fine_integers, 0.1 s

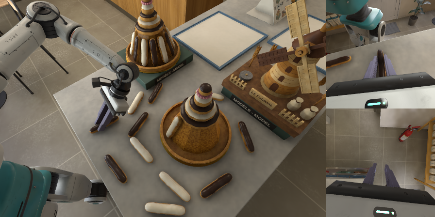R 503 -364 314, 13 -22 -97, -87 -50 0, 32. L 251 309 23, -59 -33 -74, -49 87 0, 24. Base. Camera 514 -5 608, -1 54 -84, 100 -5 -5
50333,-36439,31410,25912,-14985,3388,3180,25070,30894,2281,6197,-23368,2359,2440,0,0,0

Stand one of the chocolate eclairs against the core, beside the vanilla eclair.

50329,-36439,31435,25913,-14985,3397,3180,25312,30943,4538,6024,-23633,2287,2140,3,-1,0
